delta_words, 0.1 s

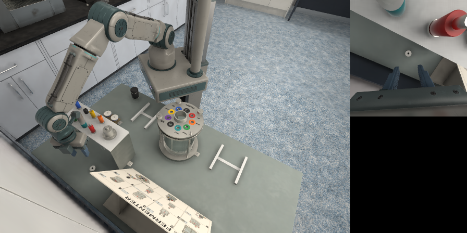R -368 671 350, 1 100 0, 100 -1 -3, 42. Base. Camera 840, 2 77 64, 100 -3 0

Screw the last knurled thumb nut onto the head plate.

R down 55 tipaway 0 B500500500
